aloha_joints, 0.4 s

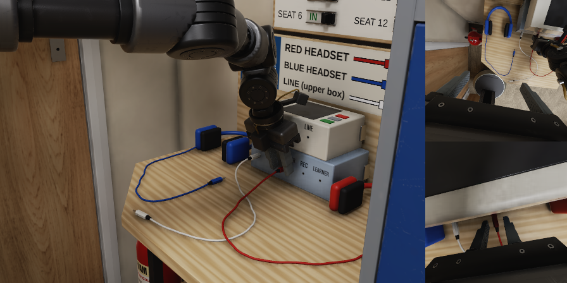R joints 87 12 -112 55 -53 -3 130, 734 -174 769, 37 4 -93, 10 -99 0, 32. L joints 129 -9 -125 61 -74 53 155, 583 28 1084, 0 0 -100, 0 -100 0, 110. Torso joints 652. Camera 123 -839 1166, 51 78 -36, 84 -55 0
[2.243, -0.155, -2.184, 1.070, -1.291, 0.917, 2.714, 1.00, 1.523, 0.211, -1.950, 0.953, -0.925, -0.060, 2.273, 0.29, 0.652]

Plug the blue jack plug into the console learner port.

[2.243, -0.154, -2.183, 1.071, -1.291, 0.916, 2.714, 1.00, 1.574, 0.280, -1.889, 1.211, -1.017, -0.173, 2.411, 0.29, 0.652]
